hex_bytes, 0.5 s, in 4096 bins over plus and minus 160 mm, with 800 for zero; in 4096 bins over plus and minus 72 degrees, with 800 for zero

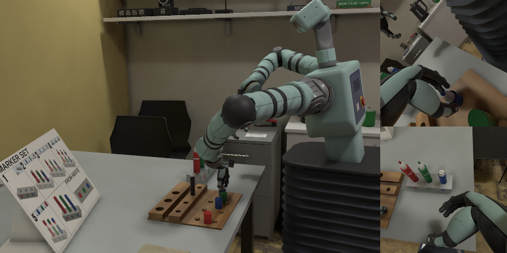R 196 438 1649, 10 64 -76, -64 63 45, 44, tips 13 11 104, 20 68 105, 6 67 105. L 99 570 1403, 0 100 0, -37 0 -93, 30, tips 13 -18 105, 20 -60 105, 5 -60 105. Base. Camera 610, -1 24 97, 100 3 0

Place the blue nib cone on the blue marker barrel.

80080080080080080075E800800800800800800800800800800800800800800800C947FF79F80080084880180985D801800800800
